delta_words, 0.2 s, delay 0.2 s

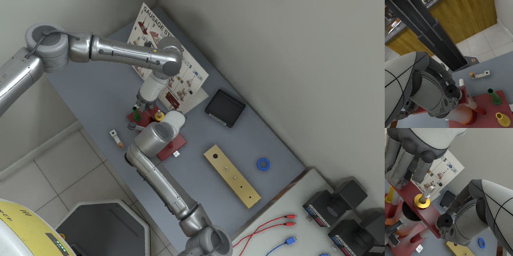R -4 1078 347, 1 100 -1, 55 0 84, 12, tips 15 30 133, 18 70 134, 7 47 76, -11 44 68. L -86 1078 449, 0 100 0, 55 0 83, 21, tips 16 -33 133, 26 -72 135, 7 -70 134, -10 -44 68. Base. Camera 1340, 6 95 31, 100 -7 0

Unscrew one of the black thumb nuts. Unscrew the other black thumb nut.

R left 1 up 1 ccw 48 tipleft 1 close 12t502519494i502484495m500500495r500501495 L left 1 ccw 48 close 16t501481494i498511497m500508498r500499495 B500500500
